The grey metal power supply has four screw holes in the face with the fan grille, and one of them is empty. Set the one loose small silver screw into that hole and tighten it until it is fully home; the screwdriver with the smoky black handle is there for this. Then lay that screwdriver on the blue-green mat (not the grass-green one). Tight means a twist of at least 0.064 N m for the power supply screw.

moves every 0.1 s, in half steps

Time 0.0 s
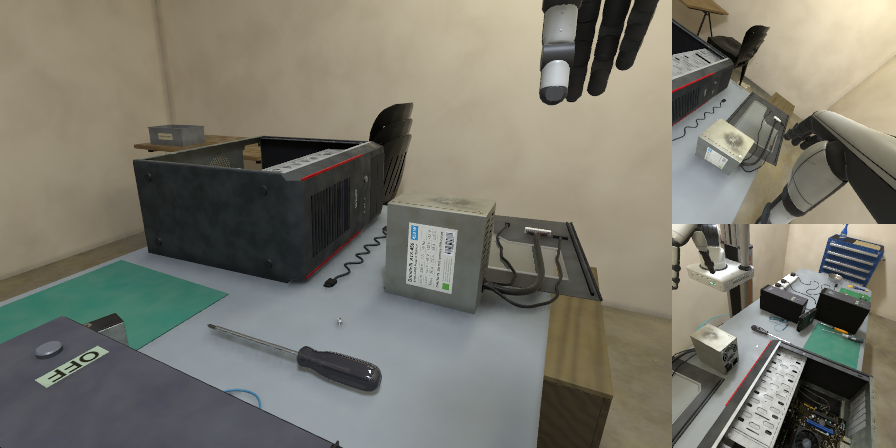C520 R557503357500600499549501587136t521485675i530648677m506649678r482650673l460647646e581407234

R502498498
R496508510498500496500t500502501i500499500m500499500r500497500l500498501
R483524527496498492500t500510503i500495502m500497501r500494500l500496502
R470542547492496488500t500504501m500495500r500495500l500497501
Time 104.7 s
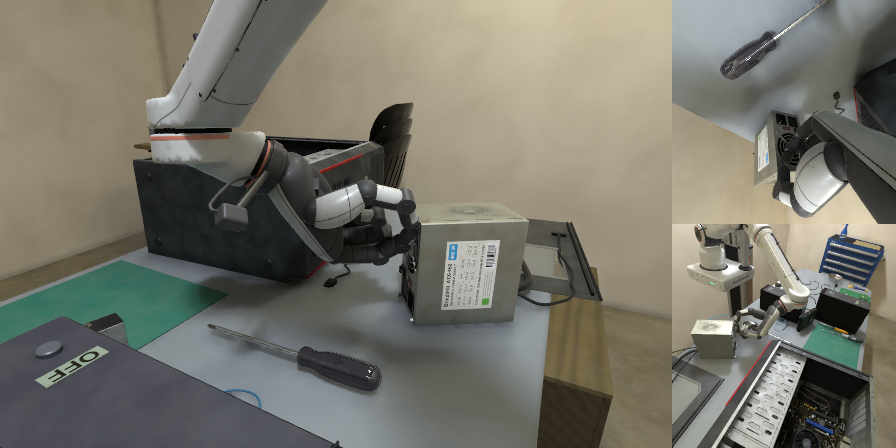C520 R525546367600500501499584555000t524554655i527576657m509562591r486559582l469558574e525461290

R502498496578498501500i501495497m500502498r499502498l500501498
R502498496584498501500
R502498496590498501500
R502498496596498501500m500501499r500502499
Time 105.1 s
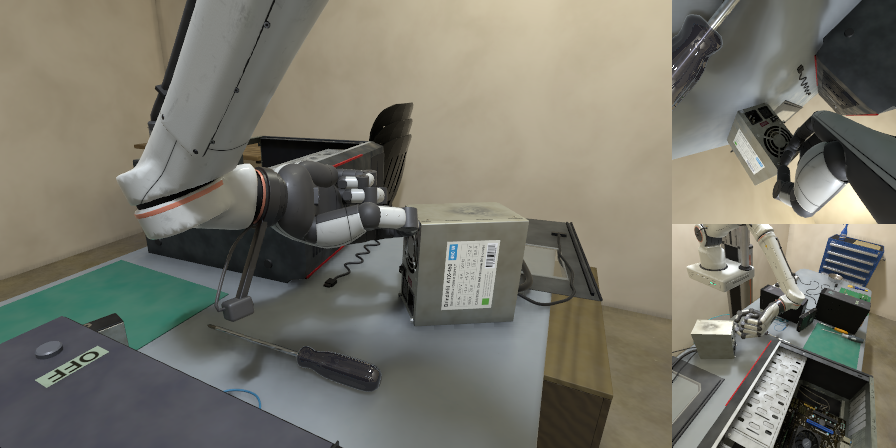C520 R525545367600501502498534594000t524554655i527576657m509564590r485560580l469559573e522458285

R502500498600500499500i501496498r500501499
R500500498574500498500t500503499i500498499
Rt500499500i500501500m500499501r500499500
R502502500472500495500i500501500
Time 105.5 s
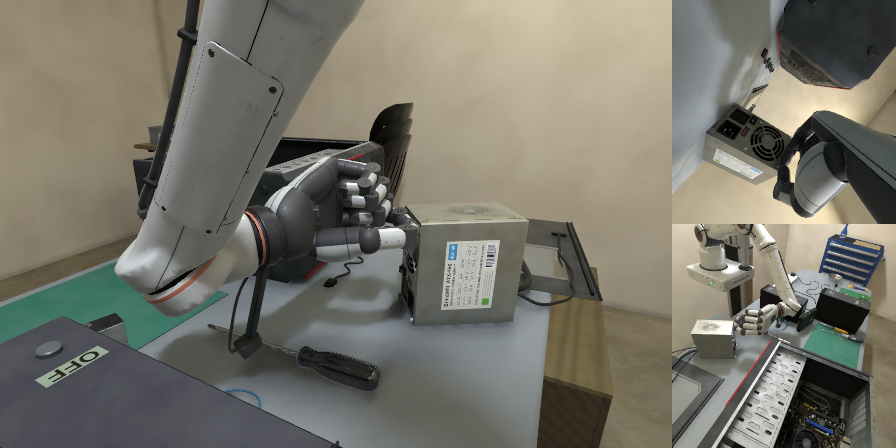C520 R525545367600501503497496600000t523554655i527576657m509563590r486560580l469559573e518466285

R502502500422500495500t501498500i500502500
R504498500402500497500t500496500i499505500m500500502r500499502l500499501
R502498500404500501500t500493500i499508500m500499506r500497504l500499502
R502498500410500503500t500495500i499507500m500498510r500498508l501497507
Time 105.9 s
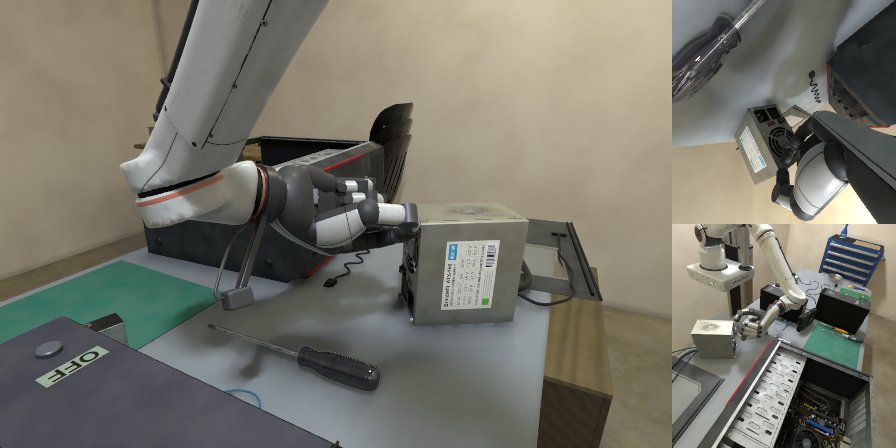C520 R526546367600498502499562579003t524548655i526583657m509562594r486558583l468558574e522459286

R500496500418500503500m500499510r500499507l501499505
R502498500426500502500m499500508l501499503
R502500500430500502500m499500503r500500503l501500502
R504500498438502502500m500500503r500500503l500500502
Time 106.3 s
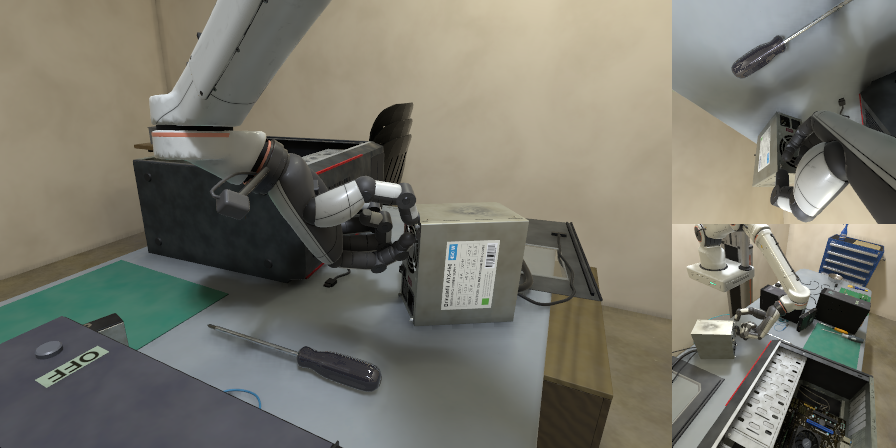C520 R525546367600500504499594534005t524547655i525586657m509561603r486557590l469556580e525463291

R504498498442502500500r500500503l500500502
R504498498444502498500m500501502r500500503l500500502
R502500496460502499500l501500502
R502500496484502497500r500500502l501500502
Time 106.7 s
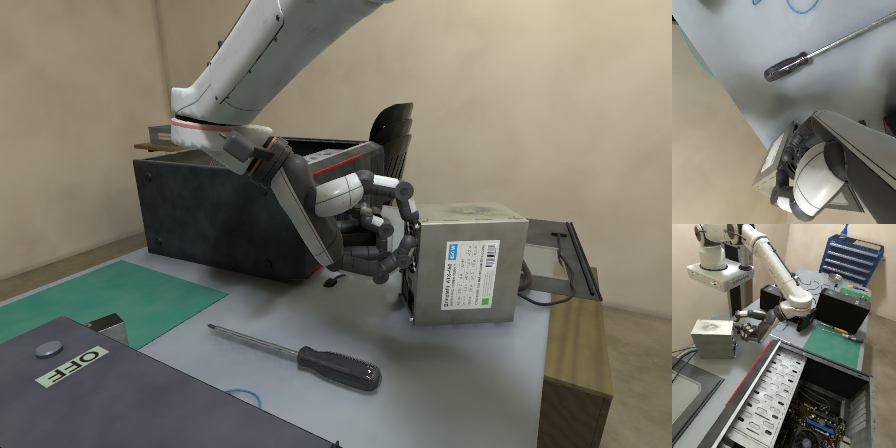C520 R525546367600501503499600500006t524547655i525586657m509562605r486557593l469557583e525474297

R502498496498502498500
R502498498l500499501
Rl500499501
hold
hold
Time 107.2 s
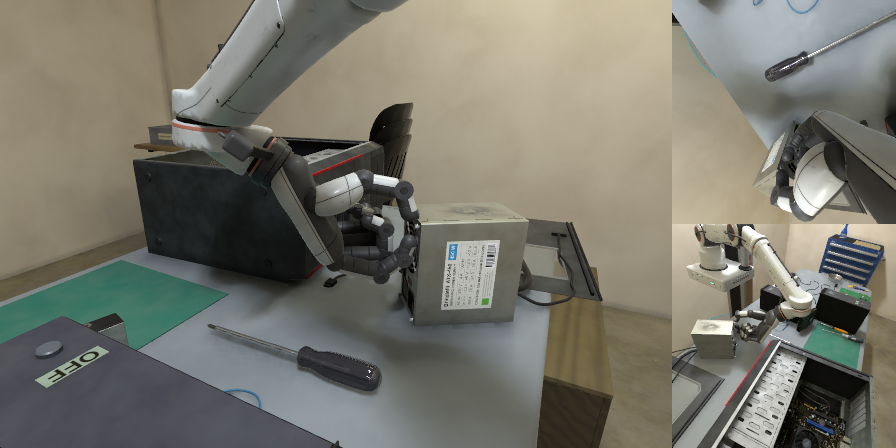C520 R525546367600500503500600500006t524547655i525586657m509562605r486557594l469555584e525476297

R504498496502500500500t500504500i500496500
Rt500506500i500495500
R504498498504500500500i500495500
Rt501504500i501495500
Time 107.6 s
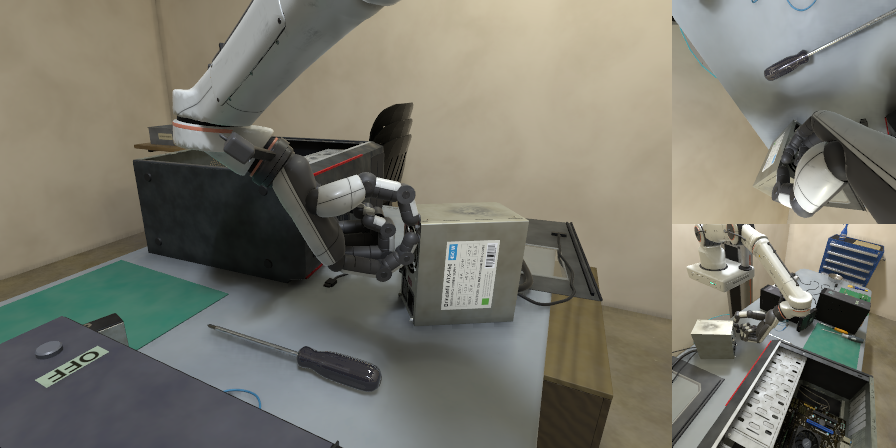C520 R526546367600500503500600502000t524552655i526582657m509562605r486557594l469555584e525474297

R500498498502500500500t501503500i501495500
R500498498502500500500t500503500i500494500
R502500498504500500500t500500499i500498499
R502500498508500500500t500501498i500499498m500500499r500500499
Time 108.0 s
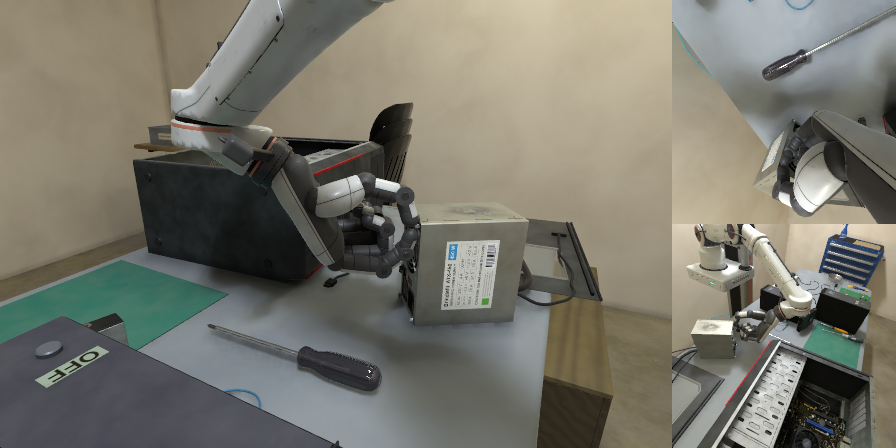C520 R526546367600500503500600505000t524553655i526577657m509562605r486557594l469555584e525474297

R502498498528500501500t501503498i501498498m500500496r500500496l501501497
R502496498550500502500m500499495l501501496
R502496496560500502500i500498499m500500495r500500496
R502498498564498502500t501504499i500497499m500500495r500500496l500501497
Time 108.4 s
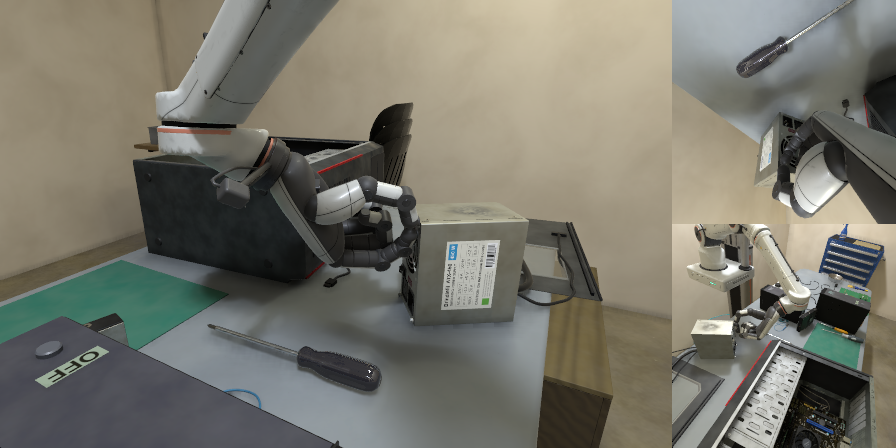C520 R526546367600499502500592540000t524554654i527576656m509562600r486557589l470556580e525464292

R502498498572498502500t501505498i500496498m500500496r500500496l500501497
R502496498576498502500m500500496r500501496l500501497
R502496498580498501500t501506497i501495498m500500496r500501496l500501497
R502498496588500501500m500500496r500501496l500501497
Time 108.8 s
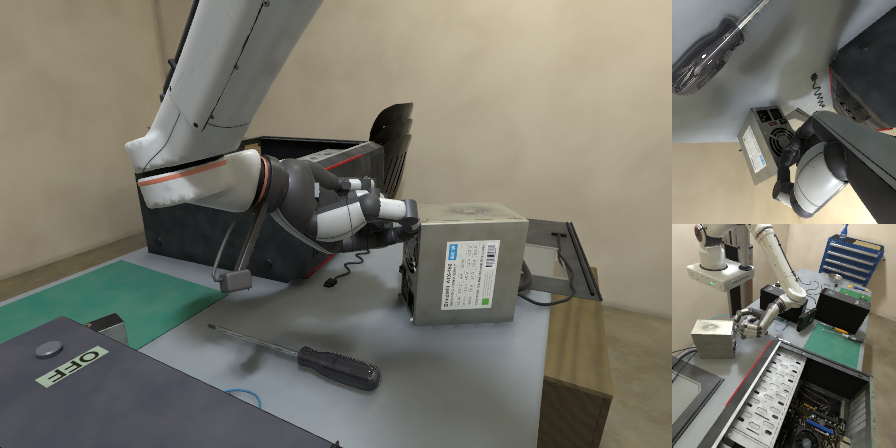C520 R526545367600500502498554584000t524554654i526576656m509562594r486558584l469558576e523458286

R502498496594500501500m500500496r499501496l500501497
R502498496600500499500m500501497l500501497
R502500496582498497500t501503499i500497499m500500499r500500499l500500499
R502500498542498495500t501500500i500501500m500500502r501500502l500499502
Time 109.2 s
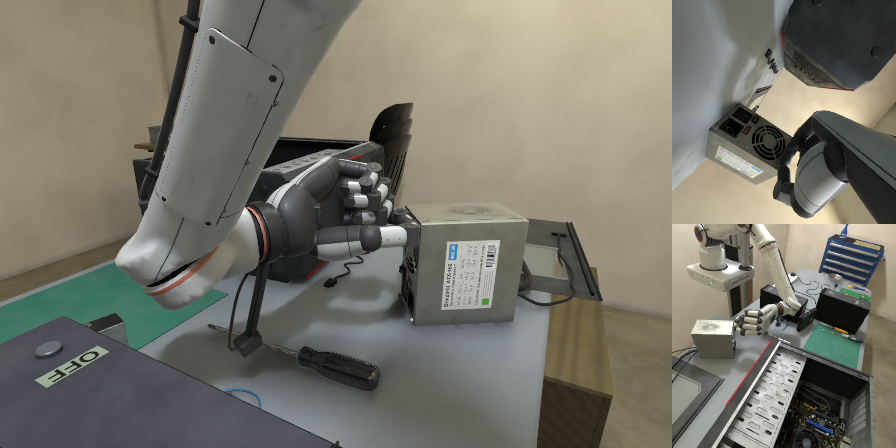C520 R526545366600501503497494600000t523554655i526576656m509562591r486558581l469559573e518464285

R502500500488500496500t500499500
R502500500434500496500t500498500i500502500m500500502
R502500500406500497500t500497500i500503500
R502500500402500501500t500496500i499506500m500500503r499499503l501500502
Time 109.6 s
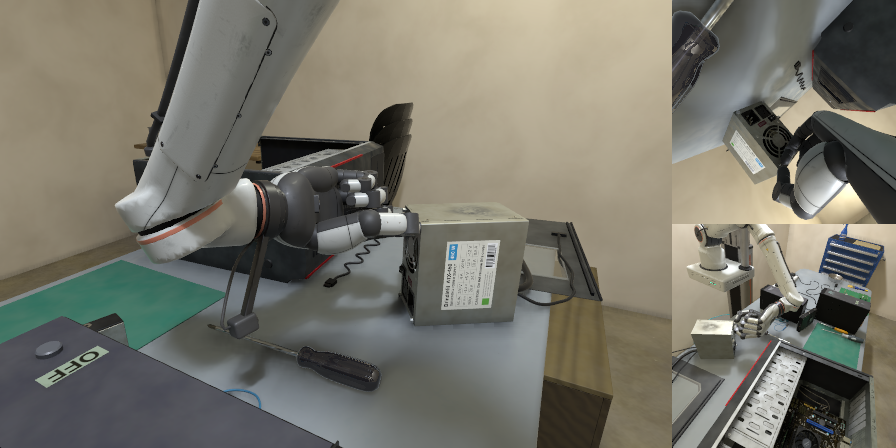C520 R526546367600498502499542591000t523551655i526579656m509562593r487559583l469558576e520460285

R502498500408500503500m500499507r499500505l501498504
R502496500416500503500t501499500m500500509r499500505l501499503
R502498500424500502500r500501505l500500502
R502500500430502502500t501506500i500496500m499501506r500499506l501499506
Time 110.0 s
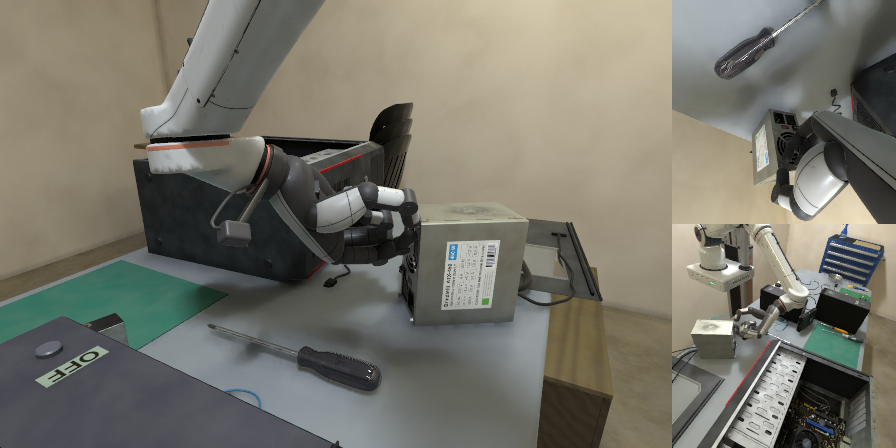C520 R526546367600499503499587549001t524550655i526583656m509562603r486558590l469557580e524460289

R502500500434502502500
R504498498440502500500t500505500i500495500
R504498498444502498500t500499500i501495500
R504500498456502499500i501495500
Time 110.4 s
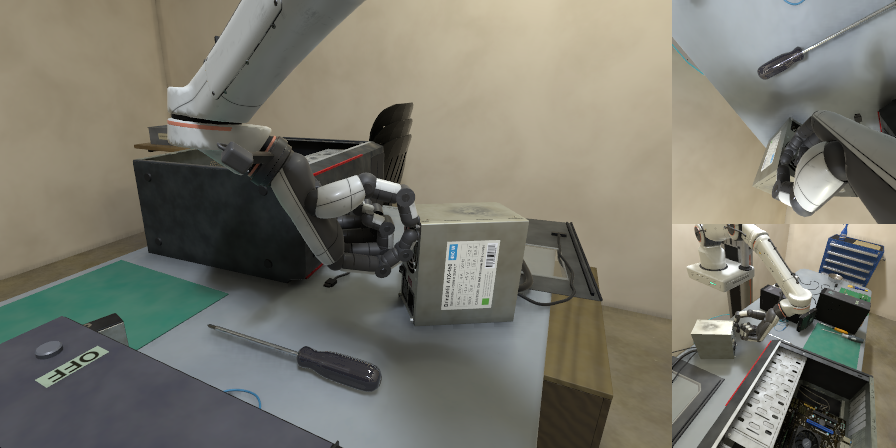C520 R526546367600500503500600506000t524554655i526578657m509562605r486557594l470556585e525471296

R504500496478502499500i501495500
Rt500503499i500498499m500500499r500500499l500500499
R502498496504502498500t500506498i500498498m500500496r500500496l500500497
R502498498m500500495l501500496
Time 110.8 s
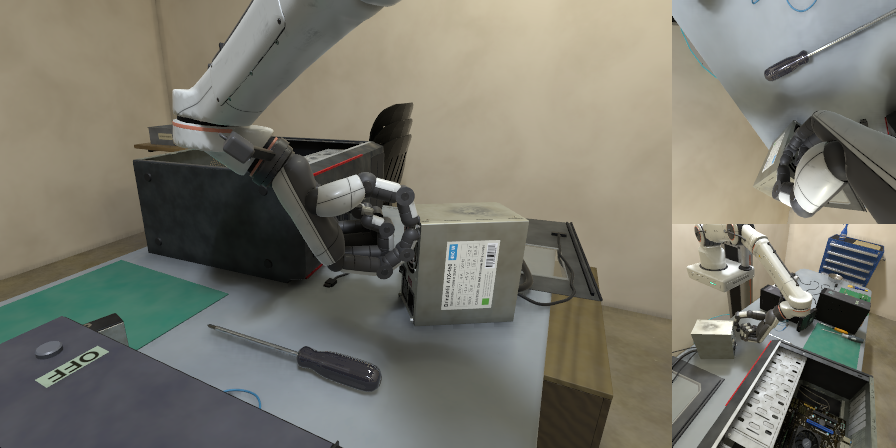C520 R526546367600500502500600502000t524554655i527576657m509562603r486557591l470556583e525475297

R502498498504500500500i500497498m500500495r500500496l501501496
R502498498514500500500m500500495r500500496l501501497
R502498498538500501500m500500496r500501496l500501497
R502498500554500502500t501504498m500500497
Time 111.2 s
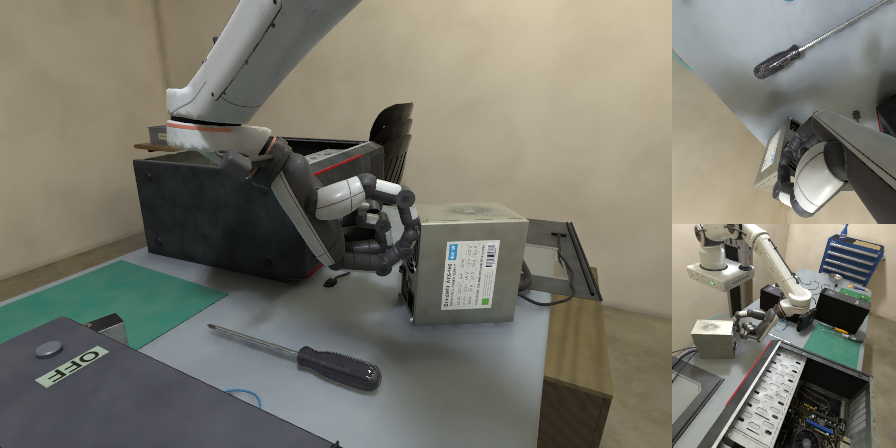C520 R526546367600500502500598521000t524554655i526576656m509562597r486558587l470557578e525470295

R502496498562498502500
R502496498568498500500m500500499r500501498l500500499
R502496498572500502500
R500498498576498502500
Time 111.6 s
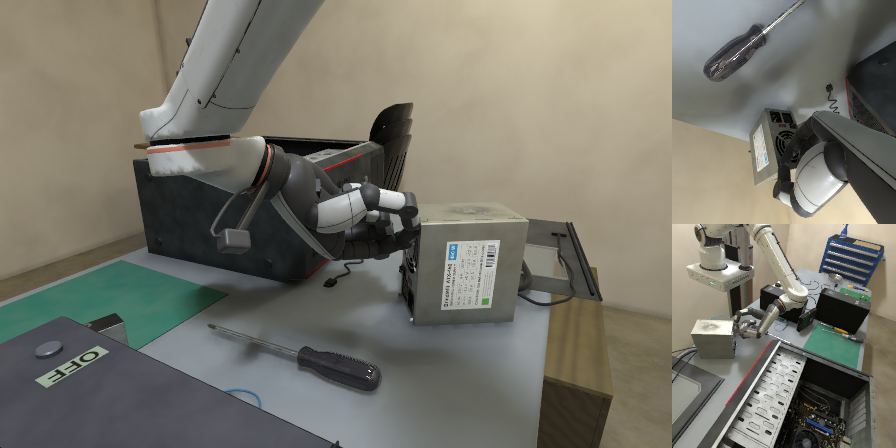C520 R526545367600500501499575567000t524555654i526575656m509562596r486558585l469557577e524459289

R500498498582498501500
R500498496590498499500
R500498496598500499500
R500498496600500499500t501503499i500498499
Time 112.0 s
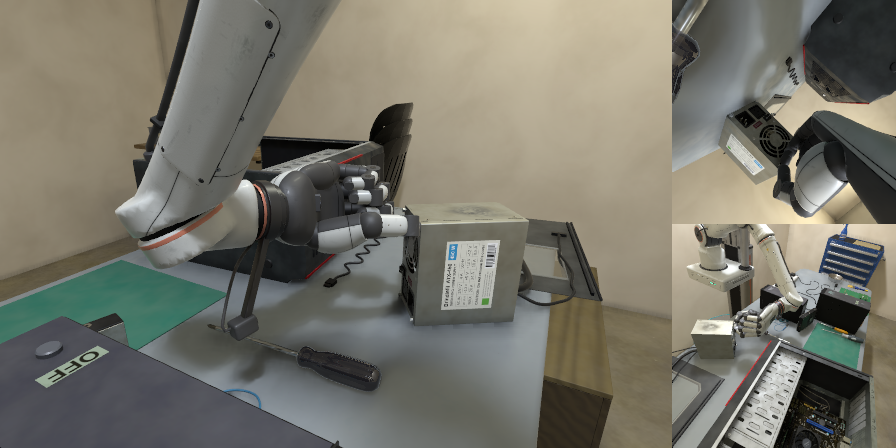C520 R526545367600501501498514599000t524555654i526576656m509562596r486558585l469557577e520460285

R500500498570498498500t500501500i500499500
R500502498528498497500t500499500i500501500
R502500500472500495500
R502500500422500495500t501498500i500502500
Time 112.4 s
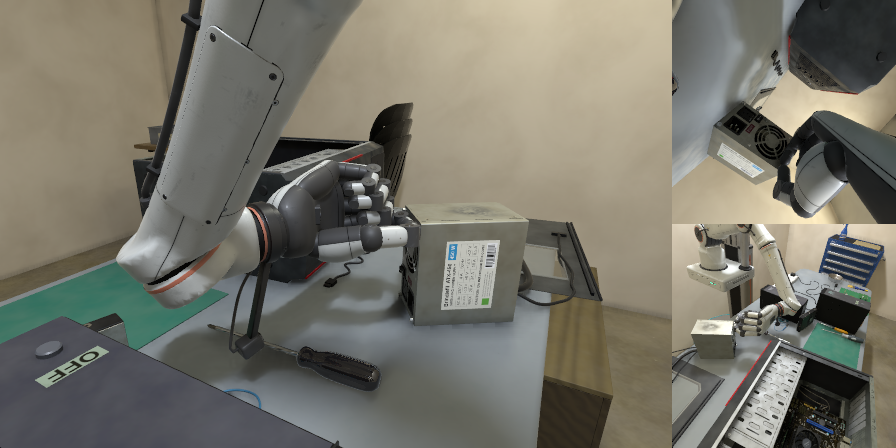C520 R526545367600499502498510599000t524554654i526576656m509562596r486558585l469557577e518464285

R502498500402500499500t500497500i499503500
R502498500404500501500t500495500i499506500m500500502r500500501l500500501
R502498500410500501500t500494500i499508500m500499504r500498504l501499503
R502498500418500503500m500498505r500497505l501499506
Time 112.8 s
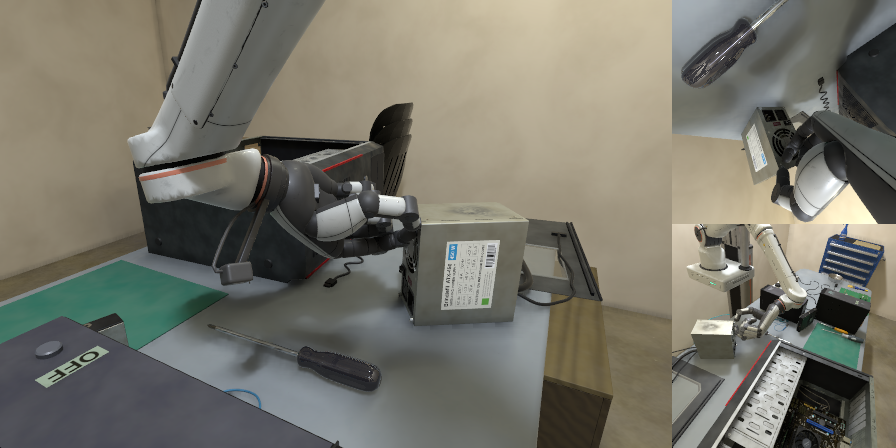C520 R526546367600498503499573568003t524548654i525584656m509561599r486557587l470556579e523458287

R502500500424502504500m500499505r500498504
R502498498430502502500r500500503
R502498498438502500500t501500500m500501503r500500502l500500502
R504500498442502500500m500501503r500501502
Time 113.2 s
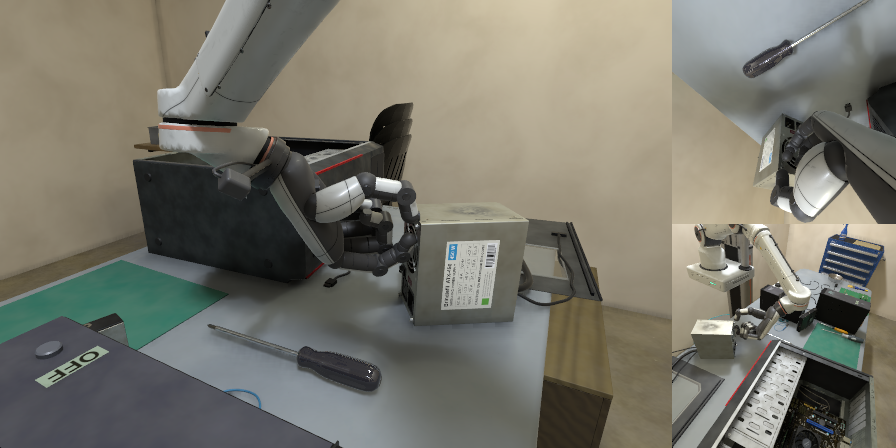C520 R525546367600500503499597523005t524547654i525586656m509561603r486556591l470556584e525465293

R504500498444502498500r499501502
R504498496462502499500
Rr500501501
R502498498498502498500
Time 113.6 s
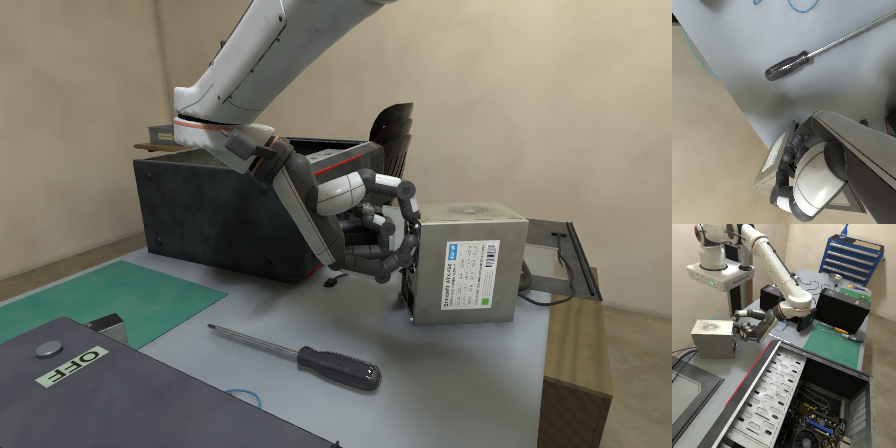C520 R526546367600500503500600500005t525547654i525586656m509561605r486557593l470556584e526474297

Rr500500501
hold
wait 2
R502498496t500504500i500496500
R502498496502498500500t500505500i501495500
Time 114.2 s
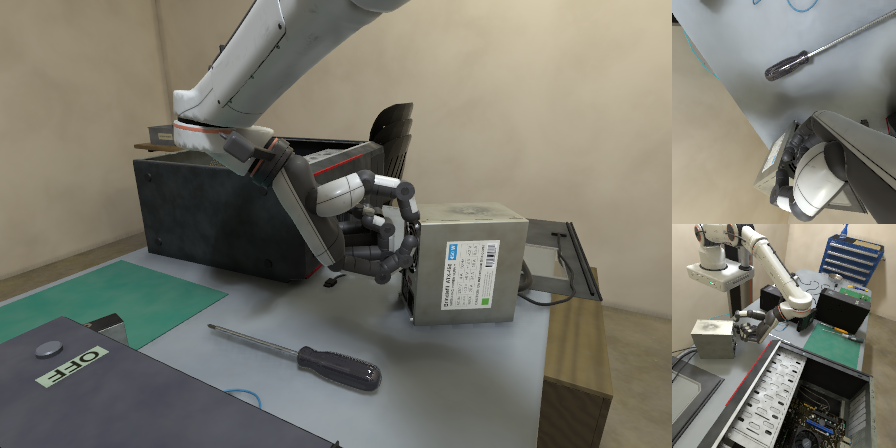C520 R526546367600500502500600500004t525548654i525585657m509561605r486557594l470556584e525476297

R502498498504498500500
R502498498504500500500t500503500i501495500
Rt500502500i500495500
R502498498502500500500t500503500i500495500
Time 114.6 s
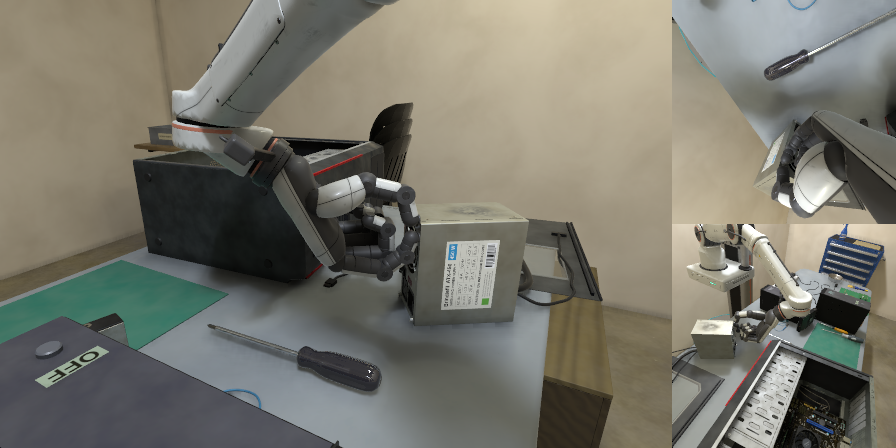C520 R526546367600499503500600502000t525553654i526579657m509561605r486557594l470556584e525474297

R502498498504500500500t500503500i500495500
R502498498508500500500t500504500
R502498498528500501500t500501499i500499499r500500499
R502496498550500502500t501502498i501498497m500501497r500501497l501500497
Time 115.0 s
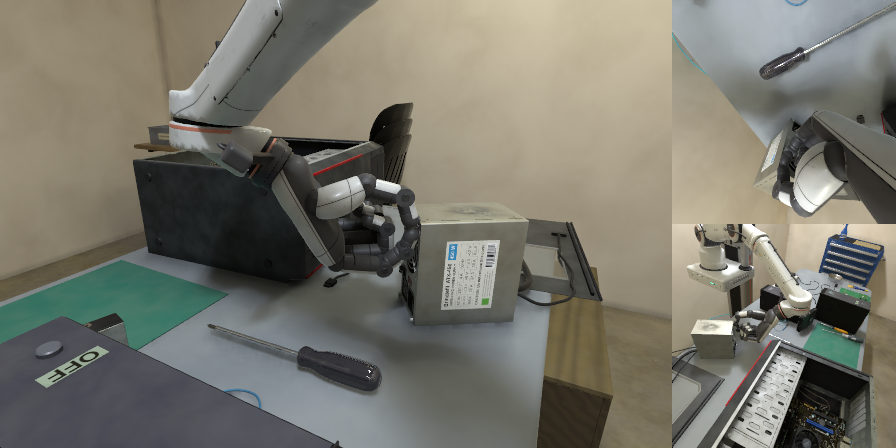C520 R526546367600499503501599512000t524554655i526576657m509561605r486557594l470556584e525471296

R502496498560500502500m500500496r500500496
R502498498566498502500t501504499i501496499m500500495r500500496l501501496
R500498498572498502500m500500495r500500496l500500496
R500496498574498502500m500500496r500501496l500501497
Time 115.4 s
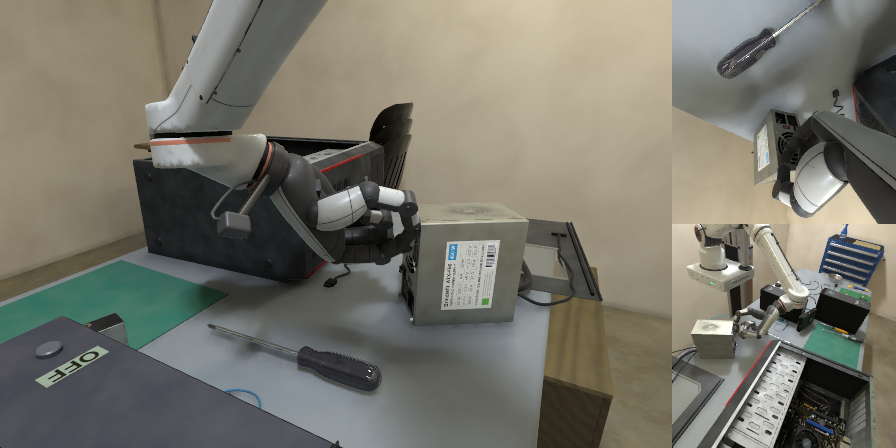C520 R526546367600499502500582558000t524554654i527575656m509562599r486557589l470557580e524460289

R502496498582498503500m500501497l500501498
R502496496588498501500r500502498
R502498496594498501500
R502498496600498499500
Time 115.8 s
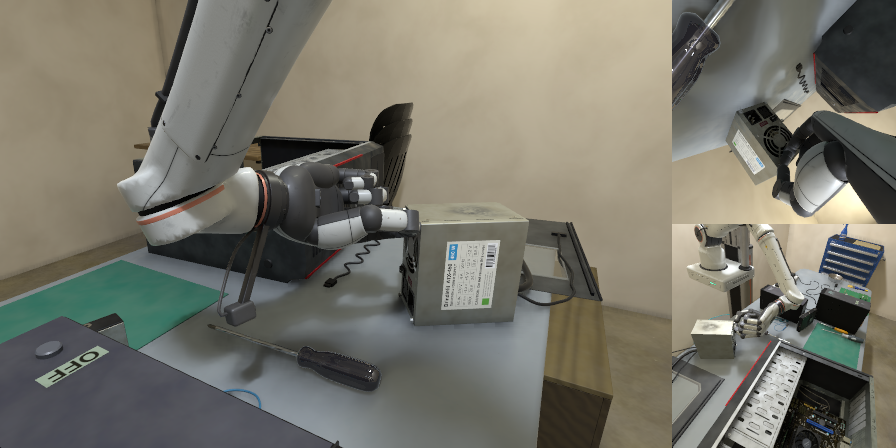C520 R526545367600501502498530595000t524555655i527575657m509563596r486559586l469558578e521459285

R502498498582498499500
R502500498540500497500
hold
hold
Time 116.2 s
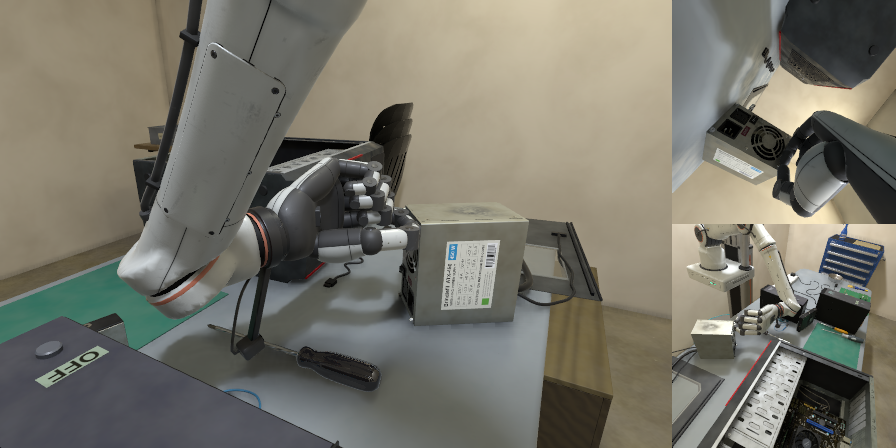C520 R526545367600501503497492600000t524555655i527575657m509563596r486559585l469558578e518466286

R502500498500500498500t501503499i500498499m500500499l500500499
R502500498496500498500t500501500i500499500m500500499l500500499
R502500500458500499500t500499500i500501500m500500501l500500501
R504500500416500497500t500498500i500501500m500500501l500500501
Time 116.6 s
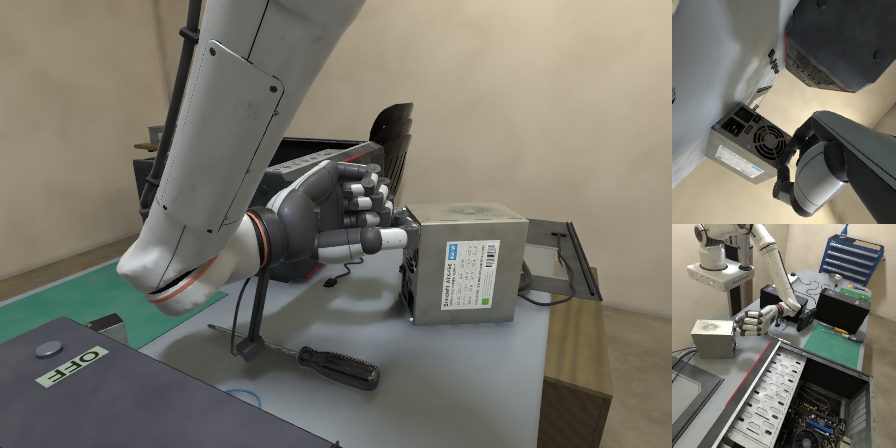C520 R526545367600499503498505600000t524555655i527575657m509563596r486559585l469558577e518464285

R504498500402500499500t500497500i500502500
R502498500406500503500t500497500i500503500
R502498500412500503500t500495500i499508500m500500501r500499501l501500501
R502498500418502503500t500494500i498511500m500499505r500500503l500500502
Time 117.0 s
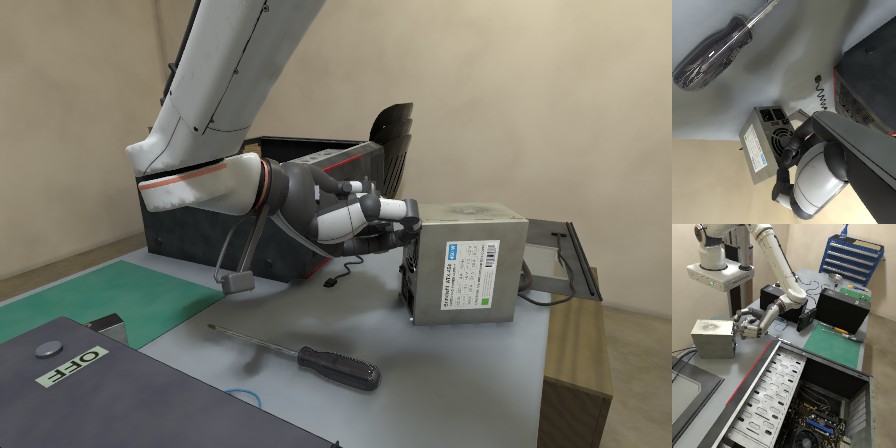C520 R526546367600498503499569572000t524551655i527580657m509563597r486559586l469557578e523458287

R502498500424502504500t500497500m500499507r500500503l500500502
R502498500432502502500i499504500m500499505r500500503l500500502
R502498498438502500500m499500503r499500503l500500502
R502500496442502500500i500499500m499500502r499500503l500500502
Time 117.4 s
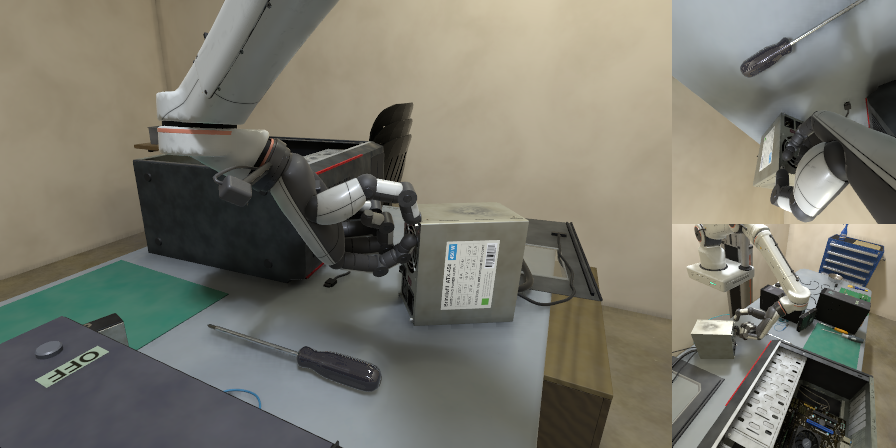C520 R526546367600499504500596526006t524547655i525588657m509561603r486559590l469557581e525466293

R504498498446502500500r500500503l501500502
R504498498466502499500i500498500r500499502l501499501
R502500498488502500500r500499502l501499501
Rm500501501
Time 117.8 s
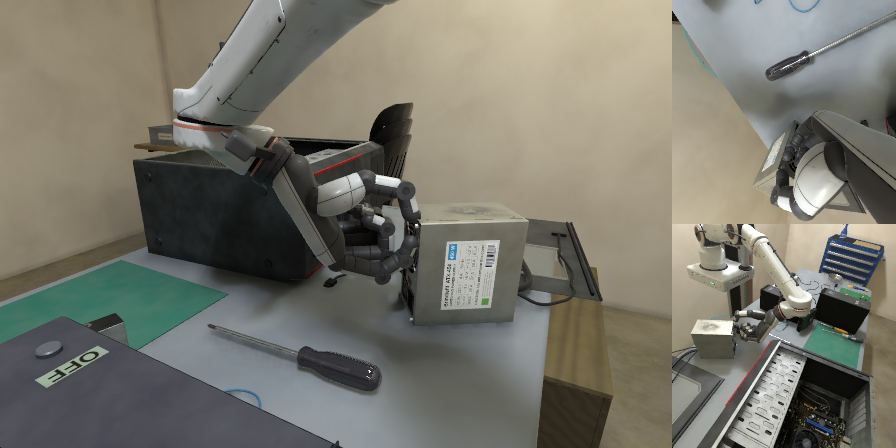C520 R526546367600500503500600500005t524547655i525587657m509561604r486558593l469557583e525474297

Rr500499501l501499501
hold
Rl500499501
Rl500500501
hold
Rt500502500i500498500
R502498498502500500500t500505500i500495500
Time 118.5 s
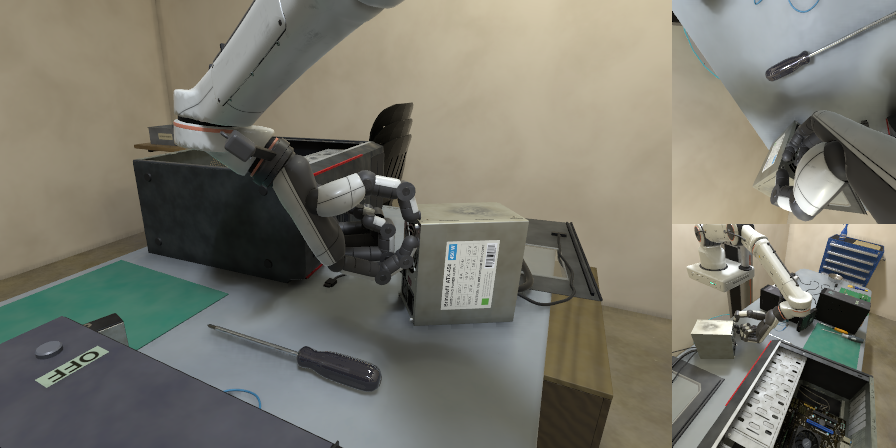C520 R526546367600500503500600500005t524548655i525586657m509562605r486557594l469556585e525475297

R500498498
R500498500504500500500t501504500i501495500
Rt501503500i501494500
R502498498502500500500t500503500
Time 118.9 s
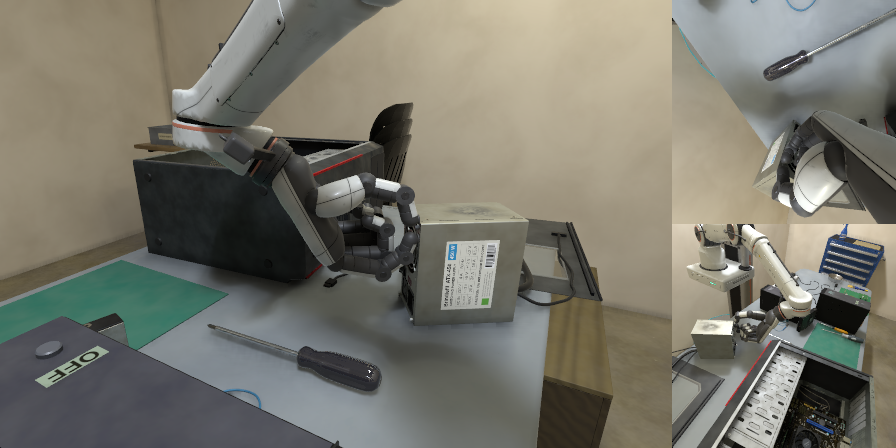C520 R526546367600500503500600502000t524553655i526580657m509562605r486557594l469556585e525475297

R502498498504500500500t500499500i500494500
Rt500500499i500499499
R502498496506500500500t500502498i500498498m500500498r500500498l501500498
R502498498526500501500t501506498i501496498m500500495r500500496l501500496
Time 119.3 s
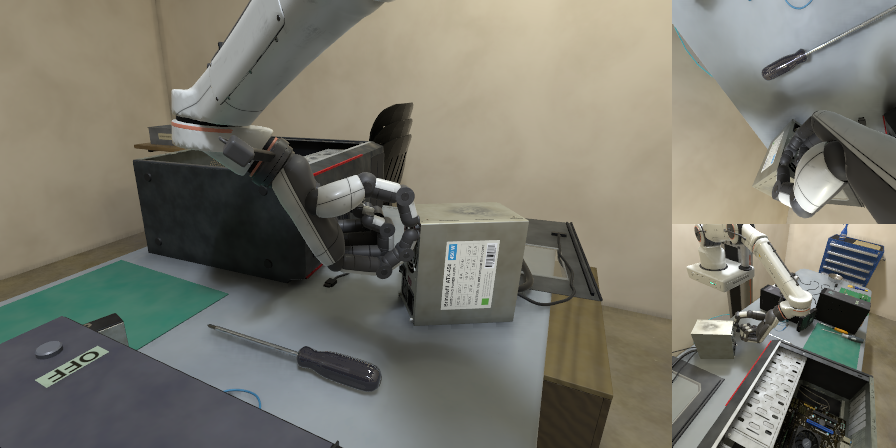C520 R526546367600500502500600505000t524554654i526577656m509562605r486557593l470556584e525473297

R500496498548500502500t501505499r500500496
R500496498560498502500m500500495r500500496l501501496
R502496498566498502500t500504498i500496498m500500496r500500496l501501496
R502496498570498502500t500505497m500500496r500501496
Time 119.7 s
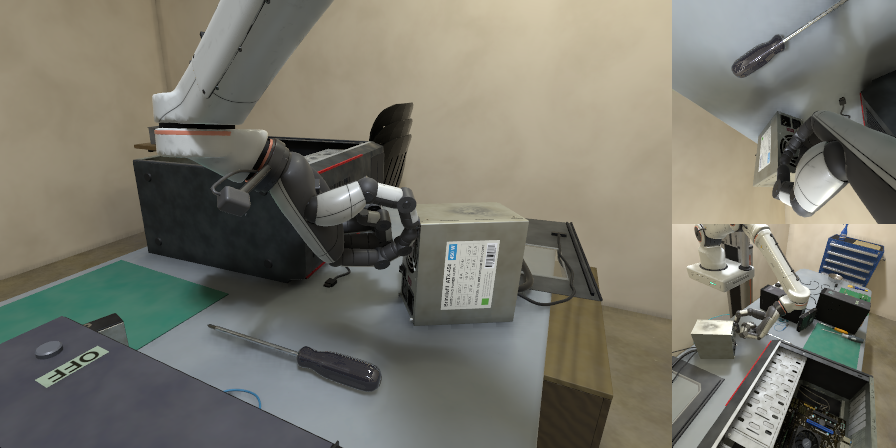C520 R526546367600500502499589545000t524555655i527576657m509562598r486557588l470557579e525462291

R502496498574498502500t501505497m500500496r500501496l500501497
R500496498580498501500i501495497m500500496r500501496l500501497
R500498498586500501500t501505498i501496498m500500496l500501497
R500498496594500501500t501504498i501497498m500501498r499502498l500501499
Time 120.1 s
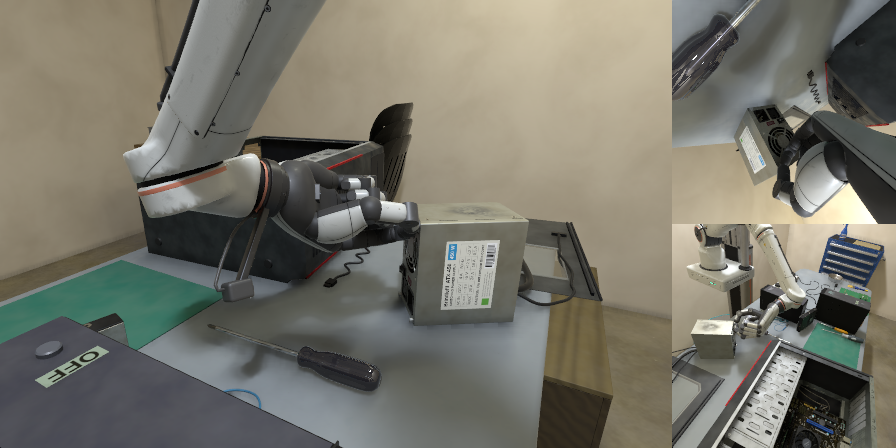C520 R526545367600500502498548588000t524555654i527575656m509562593r486558583l470558575e522458286

R500498496600498499500m500501501r499502500l500500501
R500500496586498499500t500502499i500498499m500500501r500501501l500500501
R500500498548498498500t499500500i500499500r501499500
R500500500496500496500t500499500i500501500l501500499
